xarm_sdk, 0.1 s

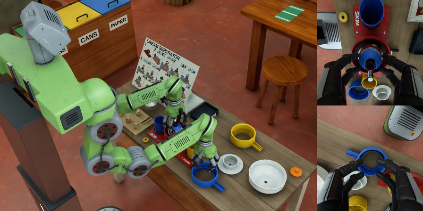R 454 -317 860, 0 0 -100, -39 92 0, 30, tips 19 -23 146, 18 23 147, -18 23 147, -18 -23 146. L 526 -57 870, 0 0 -100, 100 1 0, 54, tips 19 36 146, 18 -34 147, -18 -31 147, -18 32 146. Base. Camera -311 -1011 2174, 45 58 -68, 74 -66 -7
right.set_servo_cartesian([453.5, -316.6, 860.2, 179.9, 0.0, -156.8])
right.set_gripper_position(203)
right.move_thumb(18.8, -23.2, 146.5)
right.move_index(18.4, 23.0, 146.9)
right.move_middle(-18.4, 22.6, 146.7)
right.move_ring(-18.4, -22.7, 146.1)
left.set_servo_cartesian([525.9, -57.4, 869.6, -179.8, 0.1, 90.4])
left.set_gripper_position(361)
left.move_thumb(18.6, 35.5, 146.5)
left.move_index(18.4, -34.0, 146.6)
left.move_middle(-18.4, -31.1, 146.5)
left.move_ring(-18.4, 31.7, 146.2)
base.move(0.0, 0.0, 0.0)

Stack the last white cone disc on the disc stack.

right.set_servo_cartesian([453.5, -316.7, 860.2, 179.9, 0.0, -156.8])
right.set_gripper_position(200)
right.move_index(18.4, 22.9, 147.0)
right.move_middle(-18.4, 21.9, 145.9)
right.move_ring(-18.4, -22.8, 146.1)
left.set_servo_cartesian([523.9, -46.3, 893.7, -179.7, 0.1, 90.4])
left.set_gripper_position(358)
left.move_thumb(18.6, 35.1, 146.5)
left.move_index(18.4, -34.2, 146.6)
left.move_middle(-18.4, -34.1, 146.5)
left.move_ring(-18.4, 34.4, 146.2)
base.move(-0.1, 0.0, 0.0)
